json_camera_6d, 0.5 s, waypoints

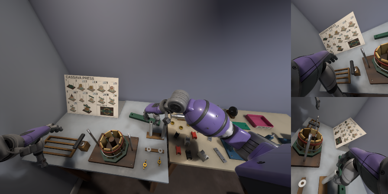R 32 131 535, 0 76 65, -80 -39 45, 31, tips 15 24 125, 24 70 125, 6 70 125, -10 40 66. L -371 197 393, 0 76 65, 29 62 -73, 96, tips 15 24 116, 21 -118 116, 4 -118 118, -13 -119 114. Base. Camera 606, 0 -76 -65
{"right": {"position": [0.032, 0.131, 0.535], "rotation": [-0.600, 0.518, -0.610, -0.800, -0.392, 0.454], "gripper": 0.031, "thumb": [0.015, 0.024, 0.125], "index": [0.024, 0.070, 0.125], "middle": [0.006, 0.070, 0.125], "ring": [-0.010, 0.040, 0.066]}, "left": {"position": [-0.371, 0.197, 0.393], "rotation": [0.956, -0.189, 0.227, 0.295, 0.618, -0.729], "gripper": 0.096, "thumb": [0.015, 0.024, 0.116], "index": [0.021, -0.118, 0.116], "middle": [0.004, -0.118, 0.118], "ring": [-0.013, -0.119, 0.114]}, "base": [0.000, 0.000, 0.000]}

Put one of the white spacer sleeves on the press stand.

{"right": {"position": [0.032, 0.148, 0.549], "rotation": [-0.600, 0.521, -0.607, -0.800, -0.394, 0.453], "gripper": 0.017, "thumb": [0.015, 0.031, 0.125], "index": [0.024, 0.062, 0.125], "middle": [0.006, 0.062, 0.125], "ring": [-0.010, 0.040, 0.066]}, "left": {"position": [-0.371, 0.197, 0.393], "rotation": [0.956, -0.189, 0.227, 0.295, 0.618, -0.729], "gripper": 0.096, "thumb": [0.014, 0.024, 0.116], "index": [0.021, -0.117, 0.117], "middle": [0.004, -0.118, 0.118], "ring": [-0.013, -0.119, 0.114]}, "base": [0.000, 0.000, 0.000]}
